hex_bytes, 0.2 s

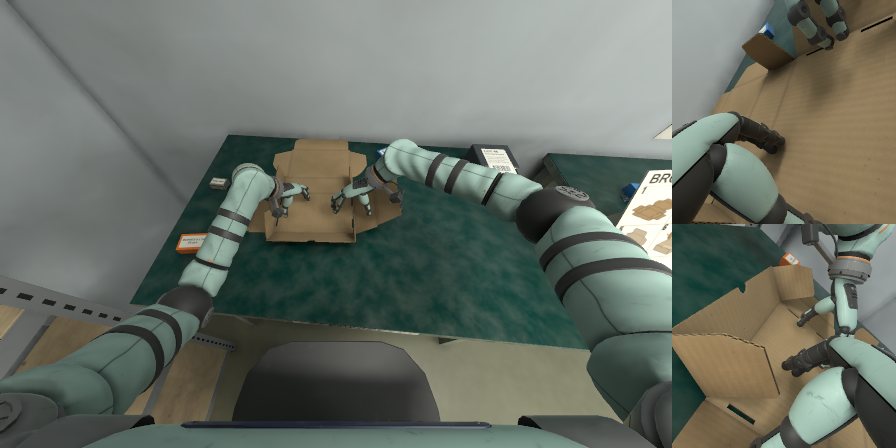R 44 518 387, -3 99 -12, -99 -1 12, 81, tips 12 -10 103, 18 85 105, 4 89 105. L -123 552 431, 0 100 2, -65 1 -76, 78, tips 10 3 104, 17 -87 105, 4 -87 105. Base. Head 0 49. Camera 1345, 0 83 55, 100 0 0

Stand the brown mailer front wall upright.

80080080080080080000080080080080080080080080080080080080080080080036E8138007F7800800800800800800800800800800800
